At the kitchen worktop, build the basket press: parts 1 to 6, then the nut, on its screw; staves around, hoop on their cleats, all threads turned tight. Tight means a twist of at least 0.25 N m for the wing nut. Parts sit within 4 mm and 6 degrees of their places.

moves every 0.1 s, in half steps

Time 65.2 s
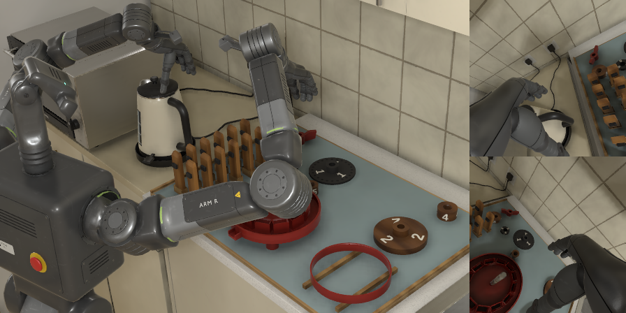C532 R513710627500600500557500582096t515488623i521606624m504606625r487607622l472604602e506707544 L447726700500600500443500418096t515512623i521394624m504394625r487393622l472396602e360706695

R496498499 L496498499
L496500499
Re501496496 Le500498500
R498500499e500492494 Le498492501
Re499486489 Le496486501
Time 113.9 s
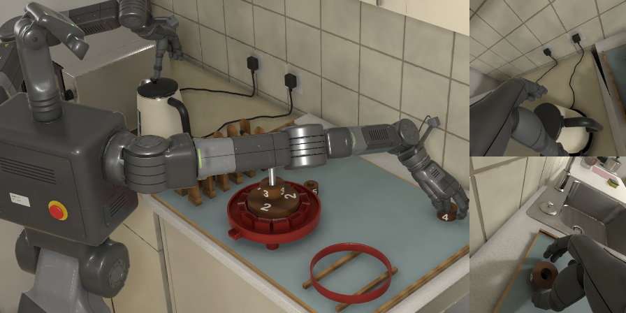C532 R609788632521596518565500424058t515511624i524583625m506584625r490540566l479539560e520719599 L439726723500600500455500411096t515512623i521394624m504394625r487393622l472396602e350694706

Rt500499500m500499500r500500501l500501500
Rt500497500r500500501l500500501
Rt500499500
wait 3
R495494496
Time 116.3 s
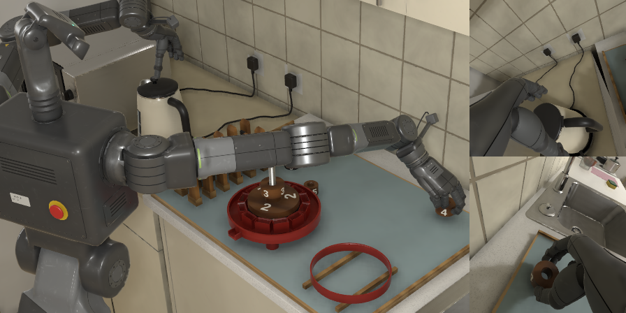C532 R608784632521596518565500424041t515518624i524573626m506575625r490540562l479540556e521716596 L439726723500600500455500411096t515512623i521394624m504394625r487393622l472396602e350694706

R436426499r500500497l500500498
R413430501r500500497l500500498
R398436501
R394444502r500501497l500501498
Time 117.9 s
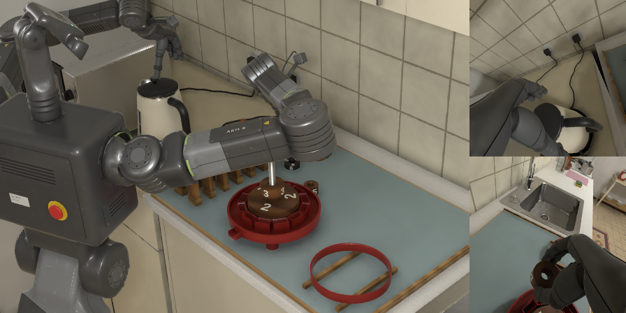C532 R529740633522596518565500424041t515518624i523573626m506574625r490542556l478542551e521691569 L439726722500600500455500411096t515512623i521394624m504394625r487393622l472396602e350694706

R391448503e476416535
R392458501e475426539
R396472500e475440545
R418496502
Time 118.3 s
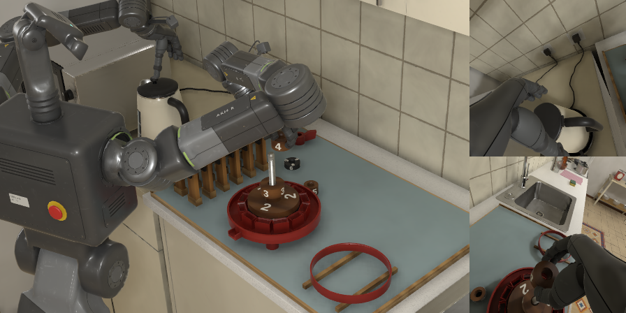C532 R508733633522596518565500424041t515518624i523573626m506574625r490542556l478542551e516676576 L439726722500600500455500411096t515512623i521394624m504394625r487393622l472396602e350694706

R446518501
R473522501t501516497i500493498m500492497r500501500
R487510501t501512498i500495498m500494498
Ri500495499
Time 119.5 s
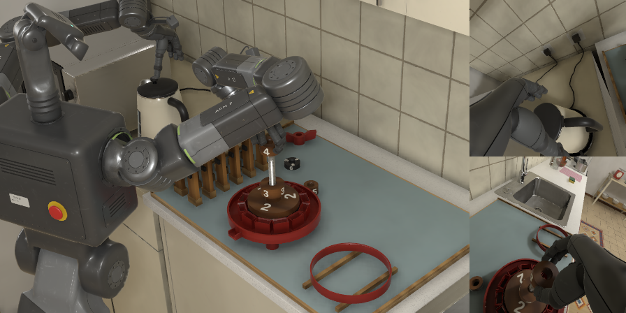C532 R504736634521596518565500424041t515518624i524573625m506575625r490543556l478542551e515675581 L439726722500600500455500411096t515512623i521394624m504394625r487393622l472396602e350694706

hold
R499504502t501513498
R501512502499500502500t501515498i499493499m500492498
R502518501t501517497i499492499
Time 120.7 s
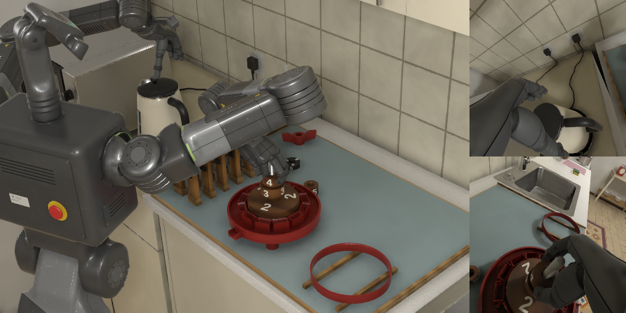C532 R504759634520596517565500424041t515518624i524573626m506575626r490543556l478542551e518683588 L439726722500600500455500411096t515512623i521394624m504394625r487393622l472396602e350694706

R496506499
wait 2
Rt501509499i499496499m500495499
Rt500503500i500499500m500498500
Rt500499500i500501500m500501500
Rt500499500i500501500m500501500
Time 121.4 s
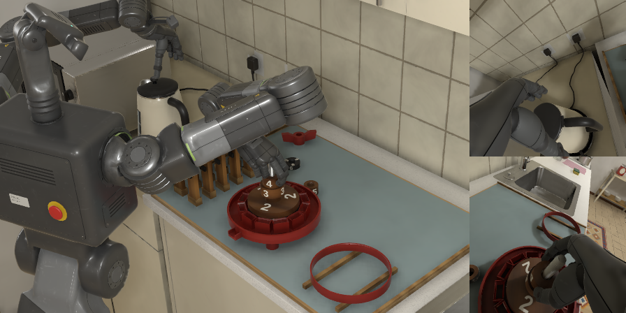C532 R504759634520596517565500424043t515516625i524574626m506575626r490543556l478542551e518683588 L439726722500600500455500411096t515512623i521394624m504394625r487393622l472396602e350694706

Rt500498500i500502500m500502500
Rt500498500i500503500m500503500
Rt500495500i500507500m500506500r500499501l500499501
Rt500495500i500508500m500506500r500498504l500500503
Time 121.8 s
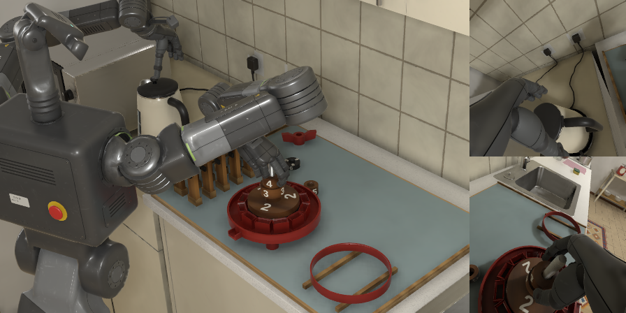C532 R504759634520596517565500424050t515514625i524578626m506579626r490543556l478541552e518683588 L439726722500600500455500411096t515512623i521394624m504394625r487393622l472396602e350694706

Rr500499503l501498505
Rr500499507l500499503
R496492499l501498503
R496474499r500499505l501499503
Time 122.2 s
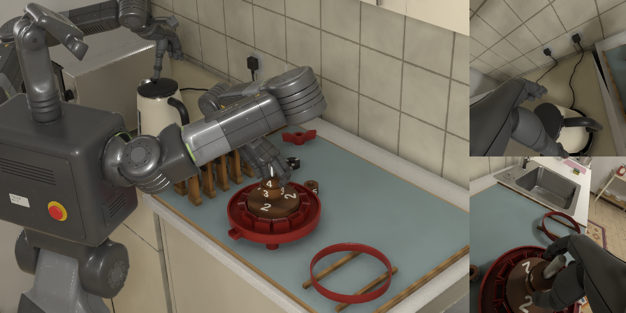C532 R504759634520596517565500424058t515510625i524584625m506583626r490540563l478540556e518683588 L439726722500600500455500411096t515512623i521394624m504394625r487393622l472396602e350694706

R496452499r500500502
R496428499i499500500r500500501l500500502
R497410497
R497396497e486460469
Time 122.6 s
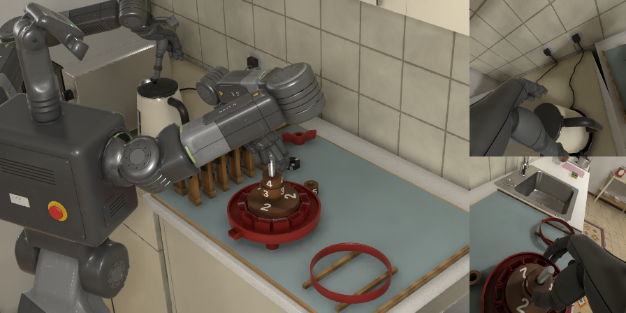C532 R504746634520596518565501424058t515510625i524584625m506583626r490540566l478539559e517679583 L439726722500600500455500411096t515512623i521394624m504394625r487393622l472396602e350694706

R497392497501500498500e483458472
R496414499e484464481
R496446499501500498500e486474490
R496476499
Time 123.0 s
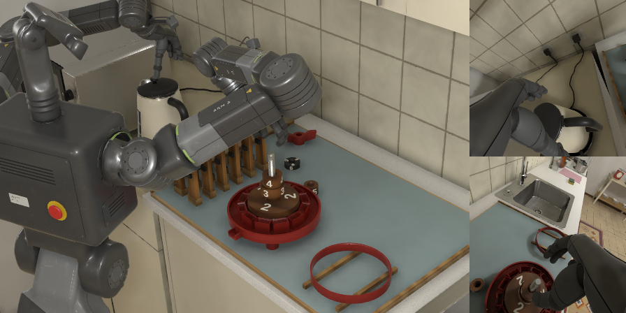C532 R504730634521596518565501424058t515510625i523584625m506583626r490540566l478539559e514672579 L439726722500600500455500411096t515512623i521394624m504394625r487393622l472396602e350694706

R496490499
hold
R498498499501500498500
hold
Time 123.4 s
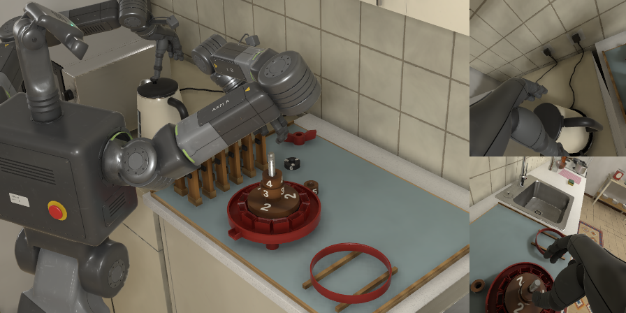C532 R504729634521596518565500424058t515510625i523584625m506583626r490540566l478539559e513671579 L439726722500600500455500411096t515512623i521394624m504394625r487393622l472396602e350694706

hold
B500499497
B500498489
B500495476
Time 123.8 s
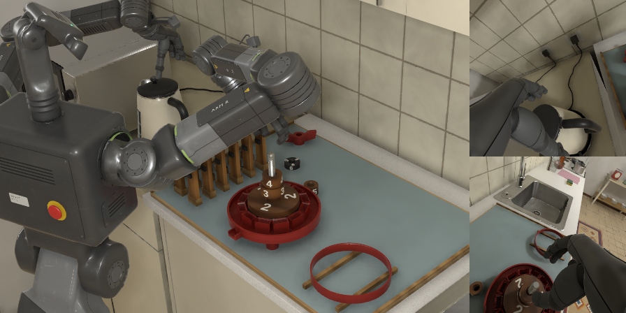C532 R505729631522596518563500422058t515510625i523584625m506583626r490540566l478539559e513671577 L441726721500600500454500411096t515512623i521394624m504394625r487393622l472396602e351694706

B499492463
B499489450
B499488440
B498486431
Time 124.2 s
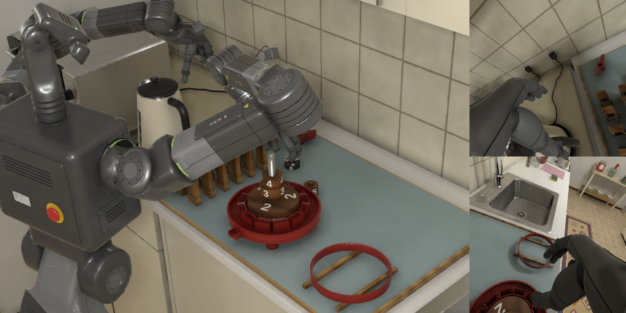C532 R512729612524596514551500414058t515510625i523584625m506583626r490540566l478539559e513671559 L463726710500600500441500419096t515512623i521394624m504394625r487393622l472396602e369694708

R499498498 B498485426
B497483420
B498483418
B497483418
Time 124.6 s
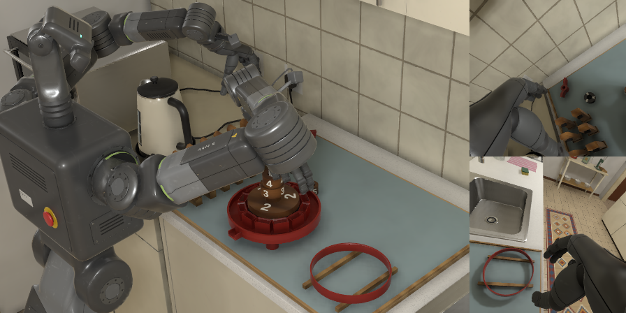C532 R517729580527596509531500405058t515510625i523584625m506583626r490540566l478539559e507671529 L491726687500600500425500434096t515512623i521394624m504394625r487393622l472396602e399694706

B498483420
B498484426
B498486432
B498489442
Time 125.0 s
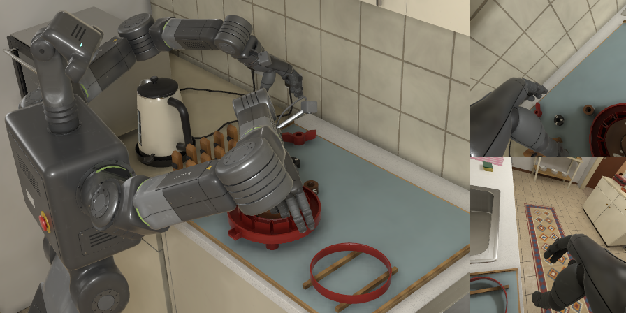C532 R516729550528596503511500401058t515510625i523584625m506583626r490540566l478539559e494671503 L513726660499600500413500451096t515512623i521394624m504394625r487393622l472396602e427694698

B499490452
B499492464
B499495477
hold
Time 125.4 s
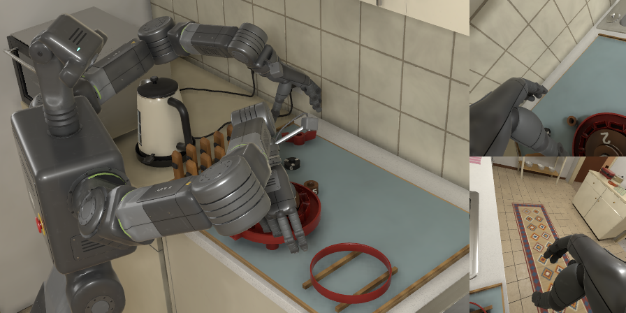C532 R513729537528596501501500400058t515510625i523584625m506583626r490540566l478539559e486671490 L520726647500600500409500460096t515512623i521394624m504394625r487393622l472396602e440694692

hold
hold
hold
hold
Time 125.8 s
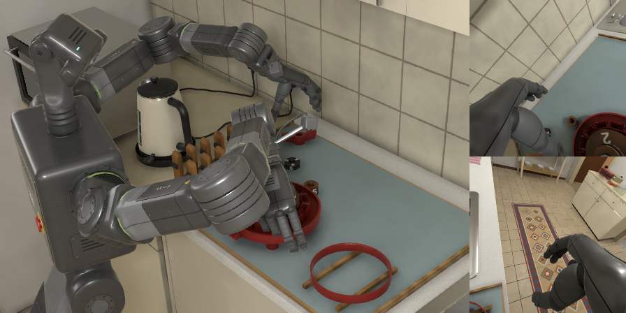C532 R513729538528596500501500400058t515510625i523584625m506583626r490540566l478539559e486671490 L520726648500600500409500459096t515512623i521394624m504394625r487393622l472396602e440694692

hold
hold
hold
hold
hold
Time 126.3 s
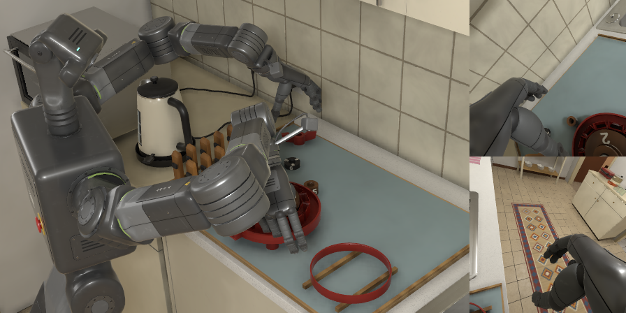C532 R513729538528596500501500400058t515510625i523584625m506583626r490540566l478539559e486671489 L520726648500600500409500460096t515512623i521394624m504394625r487393622l472396602e440694691

Lr500502500
Li501500500m501500500r500520501l501508504
Li502500500r501551487l503537506
Li502500500m502500500r502562457l507561486
